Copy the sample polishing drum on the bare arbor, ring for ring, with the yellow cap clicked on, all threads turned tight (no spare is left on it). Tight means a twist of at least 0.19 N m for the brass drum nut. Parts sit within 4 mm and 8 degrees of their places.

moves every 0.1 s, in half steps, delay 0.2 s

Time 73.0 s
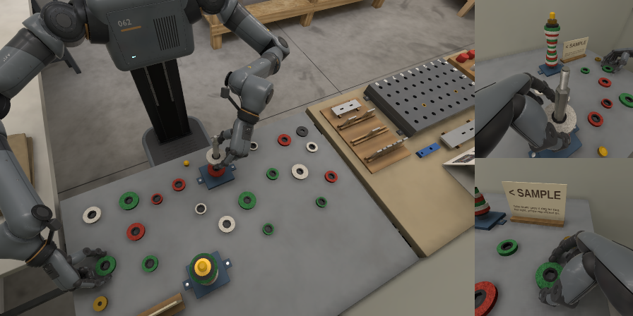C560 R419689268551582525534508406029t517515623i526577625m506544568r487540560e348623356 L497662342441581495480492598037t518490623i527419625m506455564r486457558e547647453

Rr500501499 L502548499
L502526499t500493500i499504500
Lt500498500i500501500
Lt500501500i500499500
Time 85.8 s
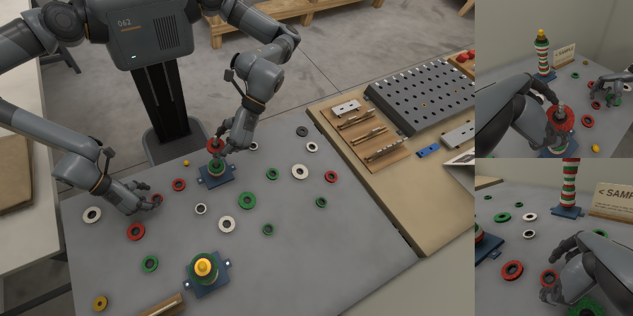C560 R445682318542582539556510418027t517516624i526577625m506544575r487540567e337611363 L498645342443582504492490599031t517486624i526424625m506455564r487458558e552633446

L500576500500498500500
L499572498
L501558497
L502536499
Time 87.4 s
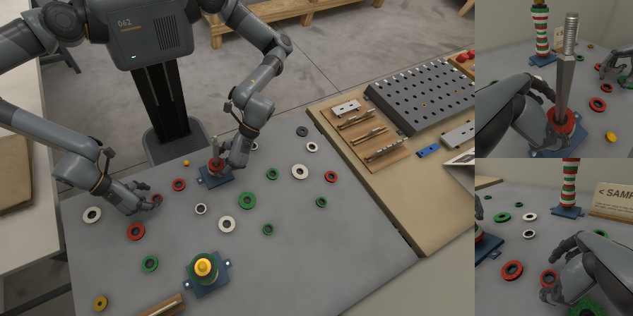C560 R445682318542582539556510418027t517516624i526577625m506544575r487540567e337611363 L498673342443582504492490599039t516492624i527418625m506455566r487458559e549643451

Lm500501504
Lm500501503
Lr500500501
L506498499
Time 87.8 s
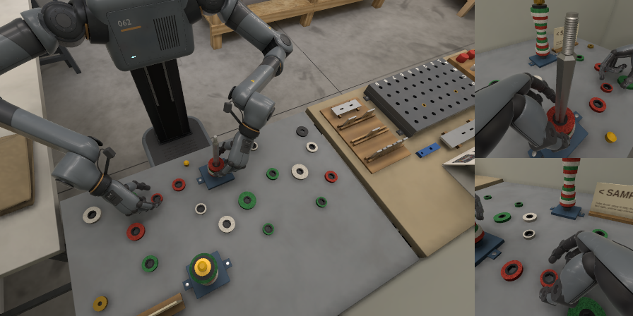C560 R445682318542582539556510418027t517516624i526577625m506544575r487540567e337611363 L498673342443582504492490599038t517491624i527418625m506456573r487460565e549643451

L516496500
L535496500
L558494503500498500500
L576496510500492500500t500497499i500502500e516478530
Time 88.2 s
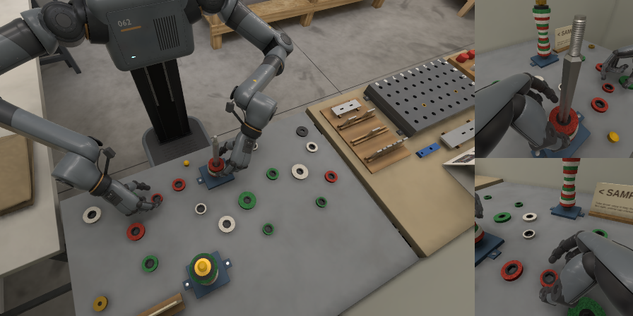C560 R445683318542582539556510418027t517516624i526577625m506544575r487540567e337611363 L500672342443582504492490599037t517491624i527418625m506457575r487460567e549642451

L587502525500486500500t501498500i500504500m500500499r500500499e517478548
L596508535500478500500t501500500i500502500m500499500r500500501e515480563
L599512543500474500500t500499500i500502500r500500501e512480570
L601516547500472500500i500499500m500500501r500500501e508478572
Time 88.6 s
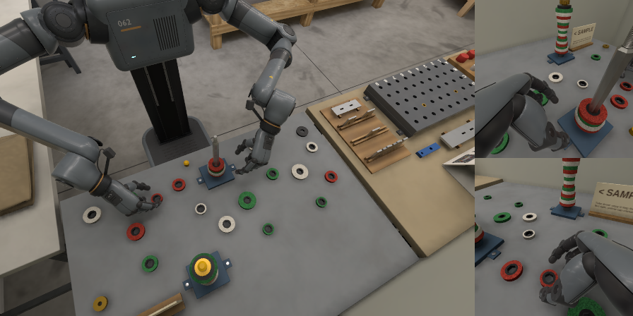C560 R445683318542582539556511418027t517516624i526577625m506544575r487540567e337611363 L517672345443582499484490598034t517489624i527420625m506456574r487460566e552638458

L601518547500470500500e505478570
L599518548500470500500r500500499e502476564
L599518548500470500500e500474558
L599516548500470500500
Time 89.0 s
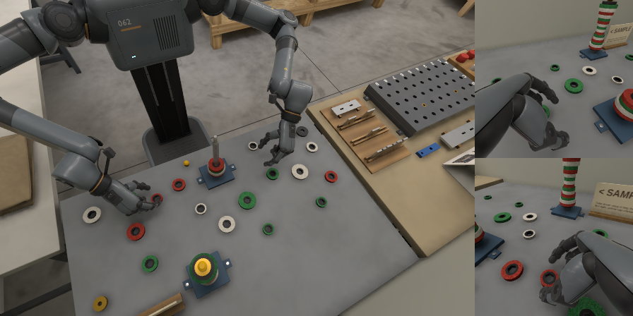C560 R445683318542582539556510418027t517516624i526577625m506544575r487540567e337611363 L537675353444582488466490594033t517488624i527420625m506456575r487460567e554634473

L601516547500470500500
L601518547500470500500
L601518547500470500500
L593516546500472500500
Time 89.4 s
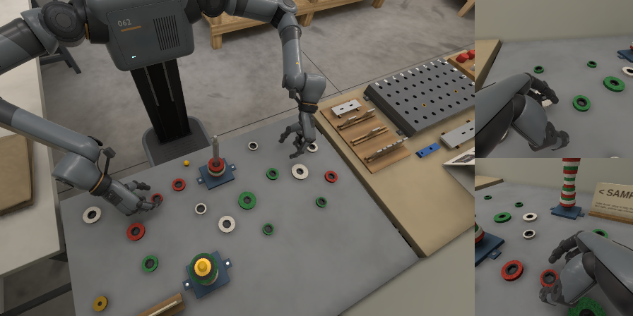C560 R445682318542582539556510418027t517516624i526577625m506544575r487540567e337611363 L561679364449582474444491582033t517488623i527420625m506456575r487460566e553629485

L583514541500476500500
L565512531500480500500e498488513
L545508520502486499500
L523504512502492499500
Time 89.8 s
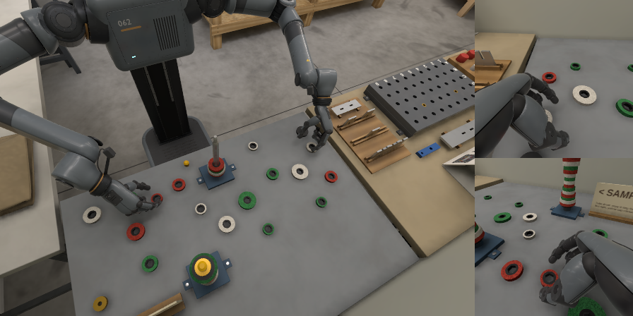C560 R445682318542582539556510418027t517516624i526577625m506544575r487540567e337611363 L581682373455582464429491570033t517488623i527420625m506456575r487460566e552626491

L508502505
hold
hold
L503510498499500498500
L509520495
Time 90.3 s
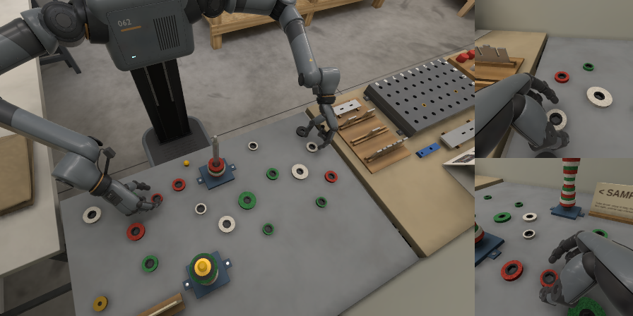C560 R445682318542582539556510418027t517516624i526577625m506544575r487540567e337611363 L585682375457582463425491566033t517488623i527420625m506456575r487460566e552624492

L509530495
L507532496t500497500i500503500
L503524498t500492500i499508500
L501514502t500499500i500503500
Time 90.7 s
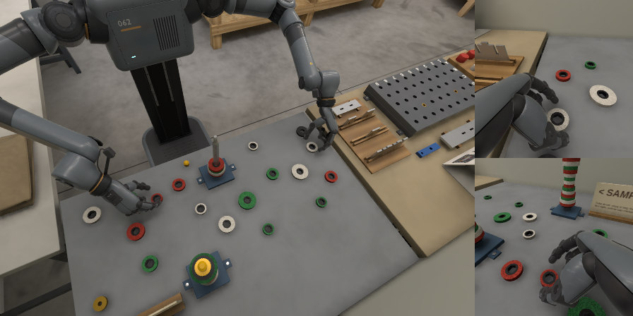C560 R445682318542582539556510418027t517516624i526577625m506544575r487540567e337611363 L587686375457582462425491566033t517488623i527420625m506456575r487460566e552627490

L498506501t500495500i499504500m500500498r500500499
Lt500493499i499507499m500500497r500500497
L500504500
Lt500492499m500500497r500500497
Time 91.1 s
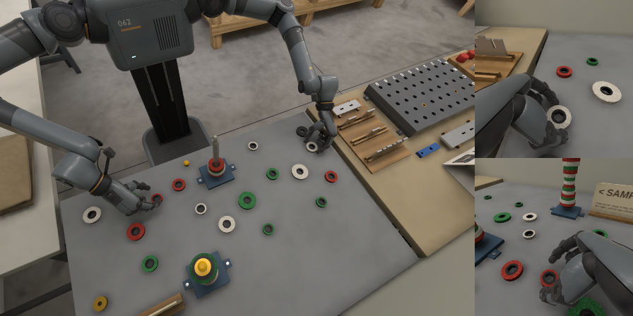C560 R445682318542582539556510418027t517516624i526577625m506544575r487540567e337611363 L587690374457582462425492566027t517483624i526424625m506456575r487460566e552630489

Li500506499m500500497r500500497
Lm500500497
L500502500t500492499m500500497r500500497
L500500500m500500497r500500497
L501496502
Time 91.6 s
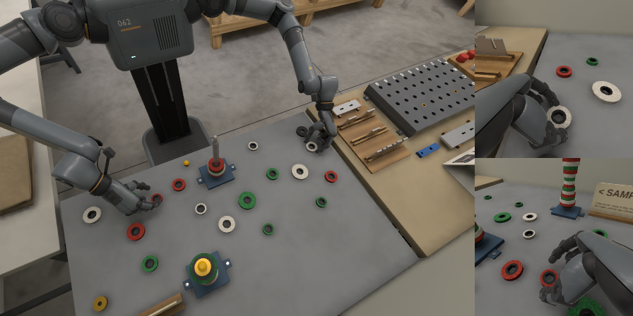C560 R445682318542582539556510418027t517516624i526577625m506544575r487540567e337611363 L587690374457582462425492566025t517482623i526427625m506456570r487460561e552630489

L500488500m500500497r500499498
L493476497500502500500
L481464492500506500500
L462454483500514500500m500499498r500499499
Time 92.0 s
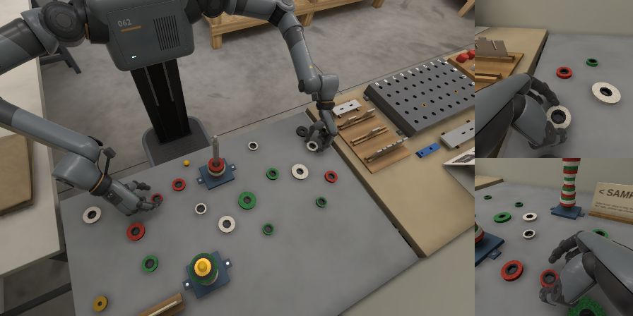C560 R445683318542582539556511418027t517516624i526577625m506544575r487540567e337611363 L587688374457582462425491566024t516482623i526427625m506456566r487459558e552629490

L444446473500522500500
L429442468500528500500
L420440464500530500500
L417440463500530500500
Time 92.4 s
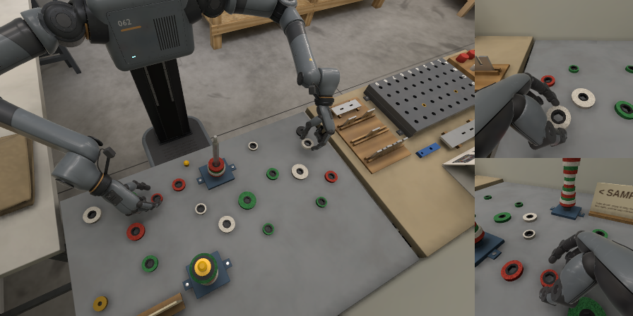C560 R445682318542582539556510418027t517516624i526577625m506544575r487540567e337611363 L578678370453582468434491574024t516482623i526427625m506455564r487458557e553625489

L419440462500530500500
L418440461500530500500
L416440462500530500500
L417440463498532501500
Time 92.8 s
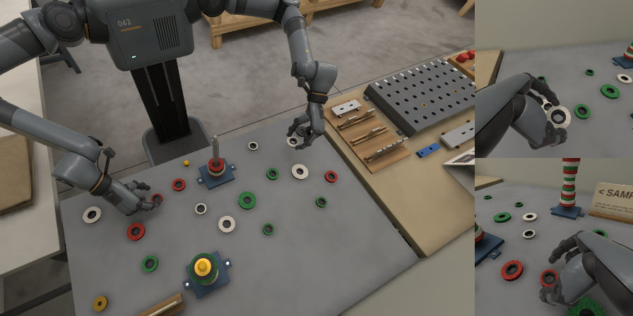C560 R445682318542582539556510418027t517516624i526577625m506544575r487540567e337611363 L560665362448582479452491587024t516482623i526427625m506455564r487458557e555624484

L417440463499532503500t502492499
L416440462501530502500
L416440462500530500500
L416440462500530500500
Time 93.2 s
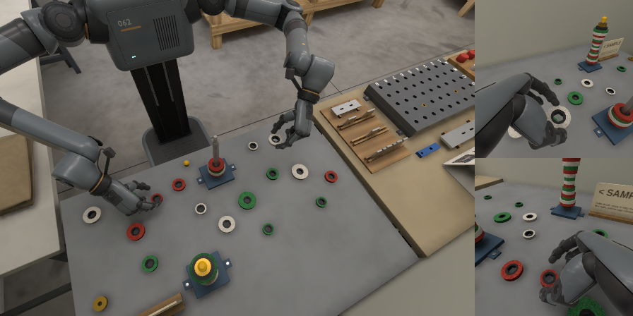C560 R445682318542582539556510418027t517516624i526577625m506544575r487540567e337611363 L541652355444582492473491596024t516481623i526427625m506455564r487458557e556625474

L417440463500530500500
L417440463498530501500
L417440463498530501500
L416440462498530501500
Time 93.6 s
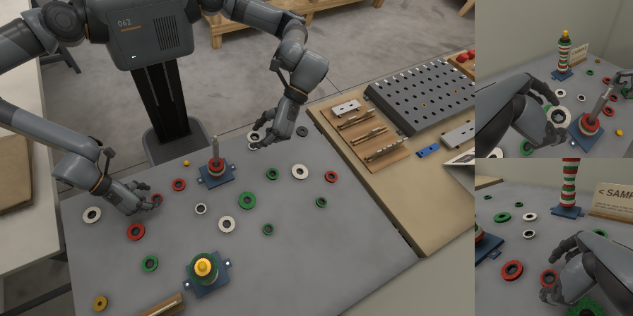C560 R445683318542582539556511418027t517516624i526577625m506544575r487540567e337611363 L523639347444582505495491599024t517481623i526426625m506455564r487458557e557625457

L423444465500528500500
L452466478500516500500
hold
L501500502
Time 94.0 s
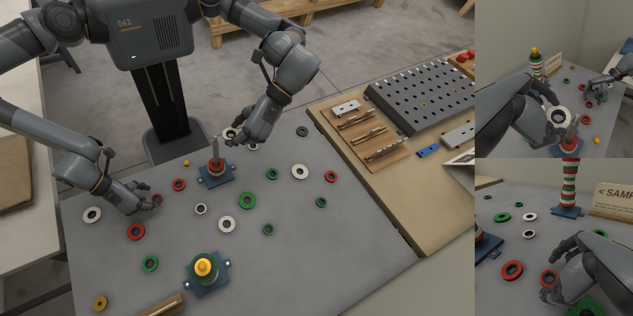C560 R445683318542582539556511418027t517516624i526577625m506544575r487540567e337611363 L506627339446582516516491598024t517481623i526426625m506455564r487458557e553623439

hold
hold
hold
L489502502501500502500
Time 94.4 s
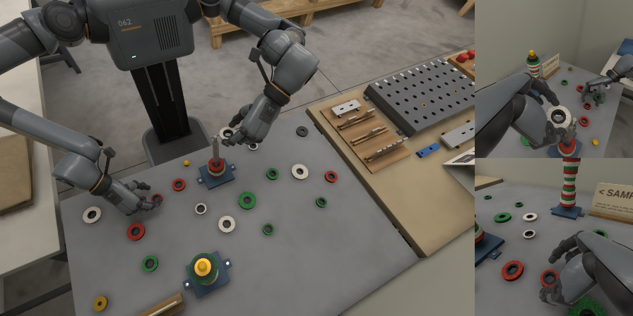C560 R445682318542582539556510418027t517516624i526577625m506544575r487540567e337611363 L506627339445582516516491598024t517481623i526426625m506455564r487458557e552622437

L483504506
L470508509503500501500
L464512510504500500500
L469520507
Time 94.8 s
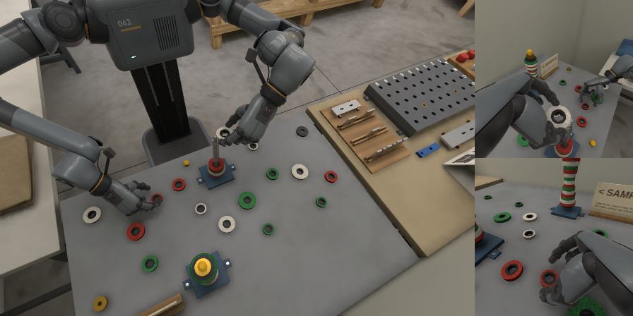C560 R445683318542582539556511418027t517516624i526577625m506544575r487540567e337611363 L503628340445582517516491598024t517481623i526426625m506455564r487458557e552623437

L481526504
L494530501
L499532503
L500532500
